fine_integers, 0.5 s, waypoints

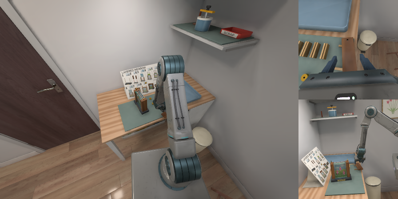R 513 -116 76, 27 -55 -79, -90 -45 1, 72. Camera 2 139 810, 66 -9 -74, -14 -99 0
51266,-11617,7631,22837,-14100,7758,7245

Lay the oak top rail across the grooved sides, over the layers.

52104,-13493,3443,22806,-14139,7851,7245
